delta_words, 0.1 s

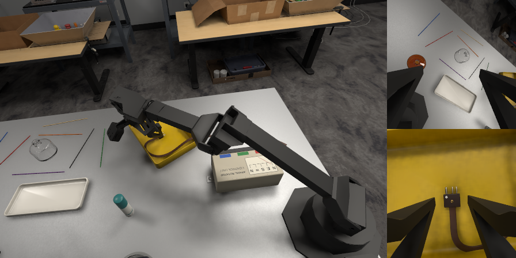R -168 532 480, 29 94 18, 55 -1 -84, 38. L -657 251 225, 0 79 61, 78 -38 49, 66. Camera 568, -5 74 67, 100 7 0

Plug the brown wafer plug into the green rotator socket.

R right 1 down 18 near 1 tipaway 0 L right 0
